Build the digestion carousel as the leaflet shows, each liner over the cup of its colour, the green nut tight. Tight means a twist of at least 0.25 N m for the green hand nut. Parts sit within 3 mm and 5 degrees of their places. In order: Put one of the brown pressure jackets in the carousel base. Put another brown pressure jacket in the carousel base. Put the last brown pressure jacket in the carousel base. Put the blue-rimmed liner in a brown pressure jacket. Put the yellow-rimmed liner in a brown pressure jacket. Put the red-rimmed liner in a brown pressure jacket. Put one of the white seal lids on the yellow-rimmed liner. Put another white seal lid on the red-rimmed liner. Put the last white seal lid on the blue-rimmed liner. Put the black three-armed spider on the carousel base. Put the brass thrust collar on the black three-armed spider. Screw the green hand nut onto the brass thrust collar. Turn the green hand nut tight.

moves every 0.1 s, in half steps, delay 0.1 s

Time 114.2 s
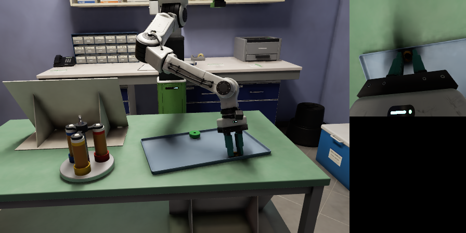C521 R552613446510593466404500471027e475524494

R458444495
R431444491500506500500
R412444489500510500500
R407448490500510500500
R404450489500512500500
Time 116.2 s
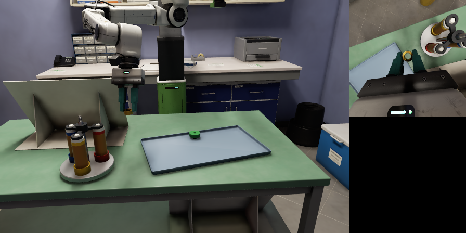C521 R457565436497593464401500511026e420494530

R396472491500514500500
R396476491500512500500
R401490492498508501500
R414506492498506501500
R445520495
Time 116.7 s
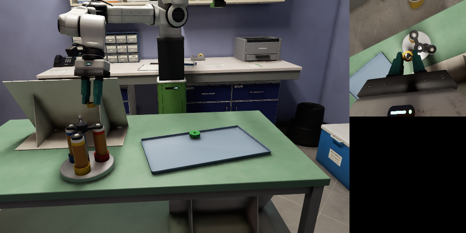C521 R430560434493593465402500520026e417495535

R475528497
R492520499
R497508500
hold
hold
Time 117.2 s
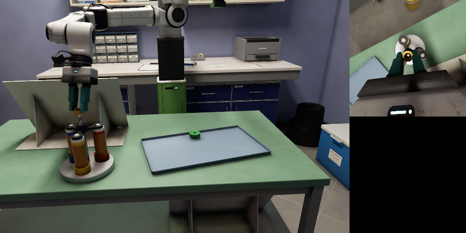C521 R424565433493593465402500521026e417497535

hold
R503502500
R503506500
R503508500
R500508500
R500510500
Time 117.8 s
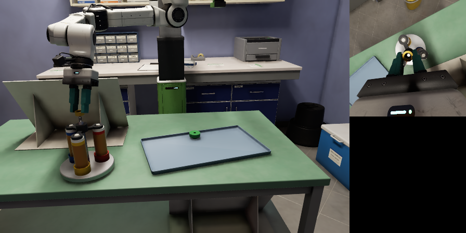C521 R425566433493593465402500521026e418498535

R500512500
R500510500
R498510501
R501510502
R501512502
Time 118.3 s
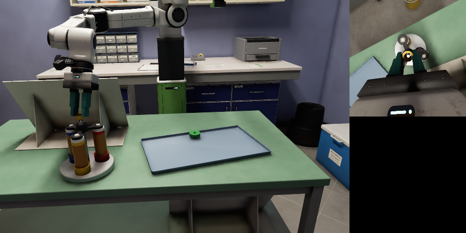C521 R425569433493593465402500521026e418500535

R500512500
R500512500
R500510500
R501510502
R500510500
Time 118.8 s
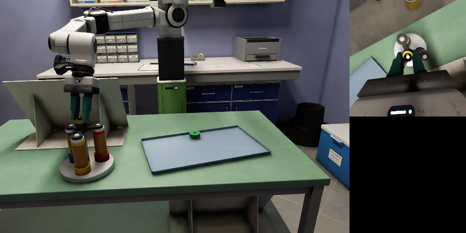C521 R425573433492593465402500521026e418502535

R501508502
R501504502
hold
hold
R501500502502500499510
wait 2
